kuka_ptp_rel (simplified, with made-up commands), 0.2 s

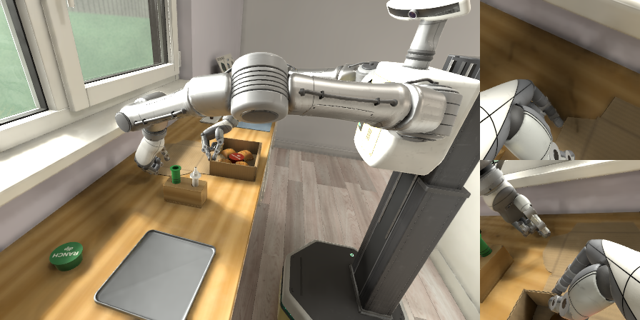R joints 74 41 -78 90 -109 33 -97, 630 79 46, -20 68 -71, 98 10 -18, 0, tips 17 41 134, 19 56 136, 7 47 76, -11 44 68. L joints 91 45 -112 54 -55 53 -101, 778 180 43, -11 -65 -75, -48 -63 61, 23, tips 14 -23 134, 17 -77 135, 7 -47 80, -11 -43 71. Torso joints 643. Base. Camera 400 825 468, 15 -86 -48, -98 -21 7

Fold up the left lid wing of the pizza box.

R: PTP_REL {A1 0.49, A2 0.35, A3 0.26, A4 0.74, A5 0.02, A6 0.60, A7 0.58}
R: GRIP(0.6)
R: SET_thumb({thumb_x 0.1, thumb_y 1.0, thumb_z -0.4})
R: SET_middle({middle_x 0.0, middle_y 0.1, middle_z -2.8})
R: SET_ring({ring_x 0.0, ring_y 0.0, ring_z -2.8})
L: PTP_REL {A1 -0.28, A2 -0.18, A3 0.00, A4 -0.03, A5 -0.10, A6 -0.30, A7 0.09}
L: GRIP(22.8)
